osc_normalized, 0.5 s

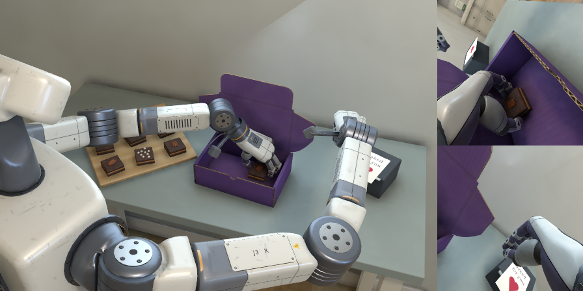R 785 -216 985, 30 17 -94, 80 49 34, 0, tips 15 42 124, 21 53 126, 4 52 125, -13 51 121, -28 53 109. L 689 -40 843, 25 7 -97, -27 96 0, 48, tips 15 -14 124, 24 -76 125, 7 -77 125, -10 -41 63, -22 -40 57. Camera -180 -611 1835, 58 48 -66, 64 -77 -1

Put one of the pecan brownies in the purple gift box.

[0.000, 0.000, 0.000, 0.000, 0.000, 0.000, 1.00, 0.000, 0.000, 0.000, 0.000, 0.000, 0.000, 0.000, 0.000, 0.000, 0.000, 0.000, 0.000, 0.000, 0.000, 0.000, 0.000, 0.000, 0.000, 0.000, 0.000, 0.000, -0.28, 0.001, 0.044, 0.000, 0.001, -0.058, 0.001, 0.000, -0.053, 0.002, 0.000, 0.001, 0.012, -0.001, 0.000, 0.013]
